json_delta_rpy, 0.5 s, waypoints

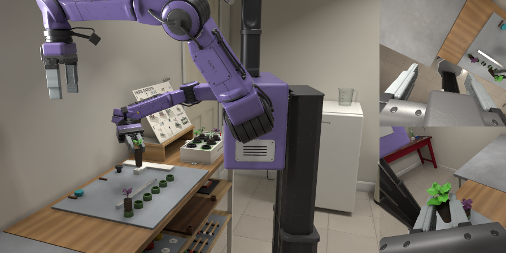R 436 -105 226, -46 80 -38, 87 50 -1, 28. L 544 220 484, 0 0 -100, 0 -100 0, 94. Base. Camera 154 1105 613, 7 -97 -24, -100 -7 -1

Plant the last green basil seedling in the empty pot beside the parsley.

{"right": {"position": {"x": -46.4, "y": -188.2, "z": 18.3}, "rotation": {"roll": 0.5, "pitch": -0.1, "yaw": 35.1}, "grip": 0.24}, "left": {"position": {"x": 0.0, "y": -1.1, "z": 0.4}}}
